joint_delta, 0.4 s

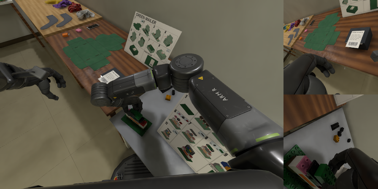R joints 84 -7 -107 85 -103 115 -53, 351 9 107, -37 -30 -88, 72 -69 -7, 26, tips 16 27 124, 23 68 125, 6 68 125, -10 43 56, -22 42 51. L joints 81 82 -68 137 67 -77 56, 378 302 280, 0 0 -100, -100 -1 0, 44, tips 15 -17 124, 24 -76 125, 6 -76 125, -10 -40 66, -22 -40 59. Torso joints 293. Base. Camera 86 -2 634, 58 -4 -81, -7 -100 1

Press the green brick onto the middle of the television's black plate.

R505501499510499499493485t502522493i500490498m499486494r500500500l501499500 L500500500500500500500501t500500500i500500500m500499500r500500500l500500499 B500500500
